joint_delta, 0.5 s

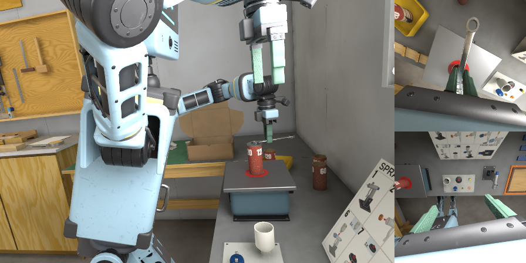R joints 6 134 46 102 -41 101 -140, 357 -296 514, 0 0 -100, 0 -100 0, 110. L joints 118 29 -90 97 98 -94 69, 485 116 266, 0 2 -100, 2 -100 -2, 13. Torso joints 464. Base. Camera 193 -794 531, 2 98 -21, 99 -5 -12

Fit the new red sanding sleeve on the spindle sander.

R502495498502498501499500 L497471505495503510336487 B500500500
